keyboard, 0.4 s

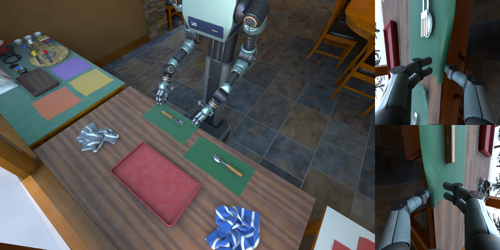R -186 926 929, -23 69 -69, -44 -71 -56, 22, tips 0 -19 145, 12 19 146, -12 20 146. L 52 927 741, -62 68 -38, 44 71 56, 18, tips 0 17 144, 12 -18 146, -12 -17 146. Base. Camera 1724, 0 78 62, 100 0 0

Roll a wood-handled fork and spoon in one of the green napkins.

R> a1 r7 s1 x9 thumb 0 4 0 index 0 -4 0 middle 0 -4 0 L> a1 r7 s1 x3 thumb 0 -3 0 index 0 2 0 middle 0 3 0
